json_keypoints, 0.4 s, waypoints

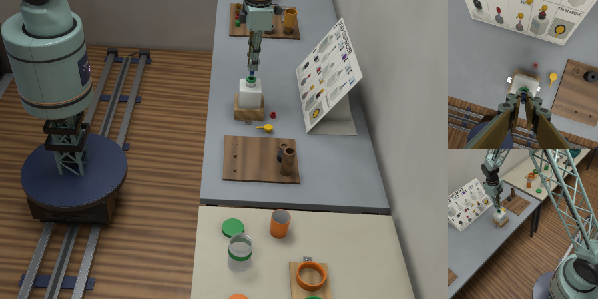R 791 -116 963, 0 0 -100, 17 -98 0, 11. Camera 703 -1637 1946, 0 73 -68, 100 4 4
{"arm": {"points": [790.6, -116.0, 1082.9, 788.0, -100.3, 963.0, 793.4, -130.8, 962.9]}}

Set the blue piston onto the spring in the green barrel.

{"arm": {"points": [790.6, -118.0, 1060.9, 788.3, -103.7, 941.0, 793.2, -131.5, 940.9]}}
